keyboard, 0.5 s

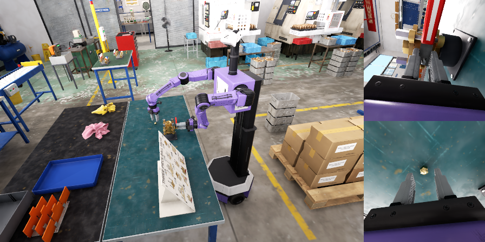R -295 928 1444, 1 100 0, 88 0 -48, 40. L -82 890 1264, -100 0 -8, 0 100 0, 22. Base. Camera 982, -3 55 83, 100 6 0

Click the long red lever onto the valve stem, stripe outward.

R> a2 f4 s1 q27 L> x22
